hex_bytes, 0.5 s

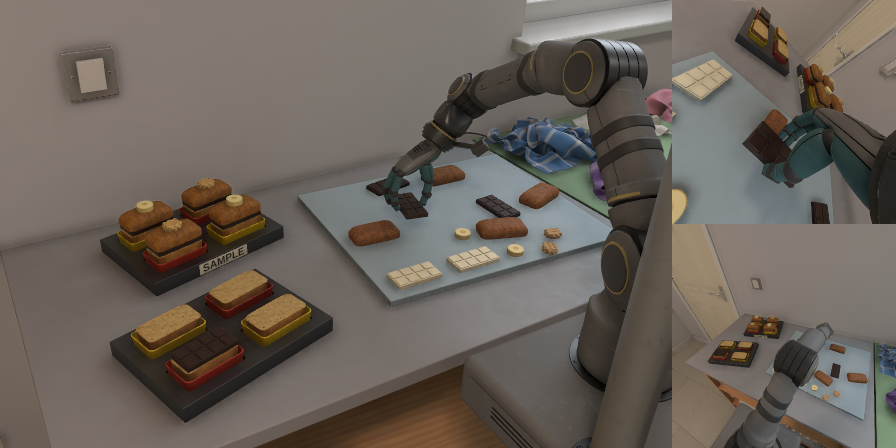R 138 622 1135, 0 100 0, -96 0 -27, 38, tips 13 14 104, 18 64 105, 3 65 106. Base. Camera 693, 0 51 86, 100 -1 0

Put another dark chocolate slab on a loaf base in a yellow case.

AB2D4A78880A7FDB37B4C800800800800800800800800800800800800
